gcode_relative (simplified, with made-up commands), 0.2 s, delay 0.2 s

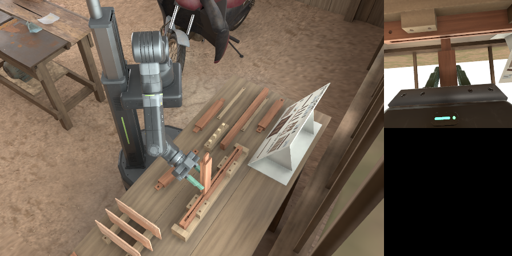R 248 -611 941, 72 -55 -42, 60 80 0, 40. Base. Camera 193 -1267 2072, 1 63 -77, 100 -4 -1

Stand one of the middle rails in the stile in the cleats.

G91 G1 X-0.3 Y0.2 Z-7.2 A0.1 B0.7 C0.0 S29.5
